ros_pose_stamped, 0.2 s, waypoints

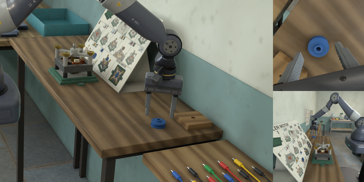R 561 -216 867, 0 0 -100, -87 49 0, 64. Camera -128 -1303 1442, 45 81 -37, 89 -44 10
pose: {position: {x: 0.5605, y: -0.2158, z: 0.8667}, orientation: {x: -0.503, y: 0.864, z: 0.000, w: 0.001}}
gripper: {position: 0.0644}

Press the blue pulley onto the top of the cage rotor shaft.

pose: {position: {x: 0.5607, y: -0.2154, z: 0.8669}, orientation: {x: -0.503, y: 0.864, z: 0.000, w: 0.001}}
